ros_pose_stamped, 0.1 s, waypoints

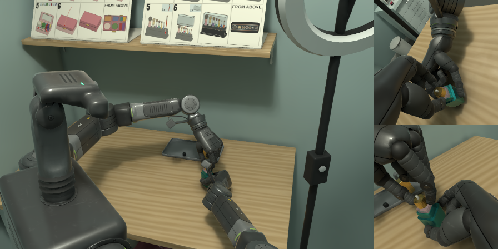R 560 197 829, 0 87 -50, 100 0 0, 16, tips 15 25 125, 15 68 125, 7 45 63, -10 43 55, -22 42 51. L 563 200 883, 0 1 -100, -5 100 1, 8, tips 15 -31 124, 15 -65 125, 7 -45 63, -10 -43 56, -22 -41 51. Base. Camera -54 -581 1616, 49 72 -49, 81 -59 -5
right_pose: {position: {x: 0.5600, y: 0.1968, z: 0.8285}, orientation: {x: -0.614, y: -0.611, z: -0.353, w: 0.353}}
right_gripper: {position: 0.0164}
right_thumb: {thumb_x: 0.0152, thumb_y: 0.0254, thumb_z: 0.1245}
right_index: {index_x: 0.0147, index_y: 0.0684, index_z: 0.1247}
right_middle: {middle_x: 0.0065, middle_y: 0.0452, middle_z: 0.0629}
right_ring: {ring_x: -0.0098, ring_y: 0.0427, ring_z: 0.0555}
right_little: {little_x: -0.0220, little_y: 0.0415, little_z: 0.0507}
left_pose: {position: {x: 0.5625, y: 0.2000, z: 0.8828}, orientation: {x: 0.026, y: -1.000, z: -0.006, w: 0.000}}
left_gripper: {position: 0.0084}
left_thumb: {thumb_x: 0.0154, thumb_y: -0.0312, thumb_z: 0.1243}
left_index: {index_x: 0.0155, index_y: -0.0645, index_z: 0.1254}
left_middle: {middle_x: 0.0066, middle_y: -0.0446, middle_z: 0.0628}
left_ring: {ring_x: -0.0100, ring_y: -0.0432, ring_z: 0.0557}
left_little: {little_x: -0.0218, little_y: -0.0414, little_z: 0.0512}
base: {forward: 0.0000, left: 0.0000, turn_left: 0.000}

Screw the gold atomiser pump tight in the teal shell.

right_pose: {position: {x: 0.5594, y: 0.1975, z: 0.8256}, orientation: {x: -0.615, y: -0.611, z: -0.352, w: 0.353}}
right_gripper: {position: 0.0006}
right_thumb: {thumb_x: 0.0152, thumb_y: 0.0457, thumb_z: 0.1191}
right_index: {index_x: 0.0181, index_y: 0.0470, index_z: 0.1179}
right_middle: {middle_x: 0.0066, middle_y: 0.0445, middle_z: 0.0626}
right_ring: {ring_x: -0.0099, ring_y: 0.0429, ring_z: 0.0551}
right_little: {little_x: -0.0217, little_y: 0.0415, little_z: 0.0507}
left_pose: {position: {x: 0.5618, y: 0.1987, z: 0.8829}, orientation: {x: 0.238, y: -0.971, z: -0.002, w: 0.000}}
left_gripper: {position: 0.0112}
left_thumb: {thumb_x: 0.0164, thumb_y: -0.0286, thumb_z: 0.1243}
left_index: {index_x: 0.0154, index_y: -0.0654, index_z: 0.1254}
left_middle: {middle_x: 0.0066, middle_y: -0.0446, middle_z: 0.0638}
left_ring: {ring_x: -0.0102, ring_y: -0.0435, ring_z: 0.0555}
left_little: {little_x: -0.0212, little_y: -0.0408, little_z: 0.0519}
base: {forward: 0.0002, left: 0.0000, turn_left: 0.000}
